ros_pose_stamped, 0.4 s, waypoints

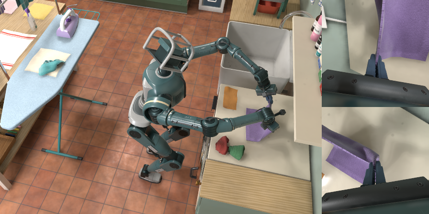R 677 -109 972, 31 31 -90, 73 -69 1, 4. L 672 85 975, 49 -10 -86, -85 16 -50, 3. Base. Camera 309 -1239 2458, -14 60 -79, 97 24 0
right_pose: {position: {x: 0.6765, y: -0.1087, z: 0.9721}, orientation: {x: -0.895, y: -0.387, z: -0.206, w: 0.081}}
right_gripper: {position: 0.0043}
left_pose: {position: {x: 0.6725, y: 0.0854, z: 0.9748}, orientation: {x: -0.616, y: 0.743, z: -0.204, w: 0.163}}
left_gripper: {position: 0.0030}
base: {forward: 0.0000, left: 0.0000, turn_left: 0.000}

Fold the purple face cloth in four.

right_pose: {position: {x: 0.6776, y: -0.1097, z: 0.9733}, orientation: {x: -0.895, y: -0.386, z: -0.206, w: 0.081}}
right_gripper: {position: 0.0000}
left_pose: {position: {x: 0.6720, y: 0.0855, z: 0.9749}, orientation: {x: -0.616, y: 0.743, z: -0.203, w: 0.162}}
left_gripper: {position: 0.0000}
base: {forward: -0.0001, left: 0.0001, turn_left: 0.000}
